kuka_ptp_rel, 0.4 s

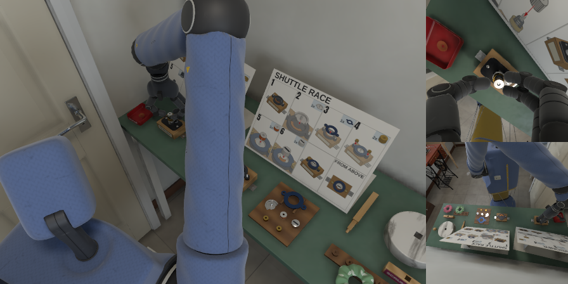R joints 142 -10 -130 99 -32 43 -86, 657 224 69, 1 -1 -100, 32 -95 1, 23, tips 0 -23 158, 15 22 160, -15 22 160. Torso joints 454. Base. Camera -47 -351 930, 57 32 -76, 42 -90 -6

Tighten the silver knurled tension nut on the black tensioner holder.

PTP_REL {A1 4.57, A2 -3.62, A3 -6.33, A4 1.11, A5 12.21, A6 1.22, A7 -40.02}
GRIP(23.0)
